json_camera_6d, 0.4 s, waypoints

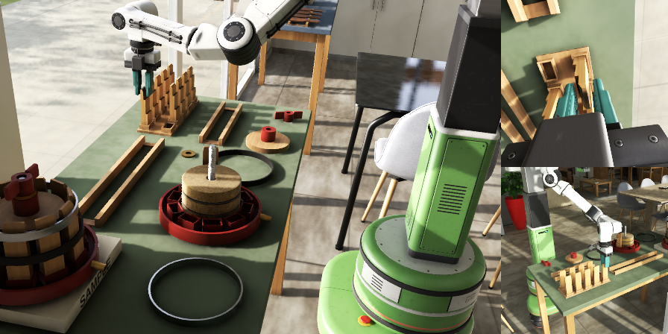R -319 -228 1603, -6 88 47, -98 -14 13, 24. Base. Camera 692, 7 -88 -47
{"arm": {"position": [-0.319, -0.228, 1.603], "rotation": [-0.184, 0.449, -0.874, -0.981, -0.141, 0.134], "gripper": 0.024}, "base": [0.000, 0.000, 0.000]}

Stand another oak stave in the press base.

{"arm": {"position": [-0.320, -0.226, 1.605], "rotation": [-0.185, 0.448, -0.875, -0.981, -0.142, 0.134], "gripper": 0.000}, "base": [0.000, 0.000, 0.000]}
